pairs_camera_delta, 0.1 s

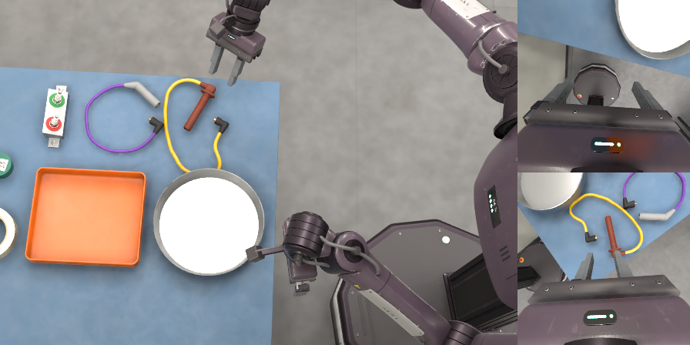R -76 -211 1615, -30 70 65, -82 -54 20, 38. L 71 175 1483, -4 32 95, -12 -94 32, 110. Camera 1563, 4 -32 -95

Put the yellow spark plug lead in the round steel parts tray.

R: position x=-25 y=+2 z=+15 rotation rx=+5.8 ry=-1.4 rz=-6.7 | L: position x=-1 y=+0 z=+0 rotation rx=+0.1 ry=+0.0 rz=+0.0
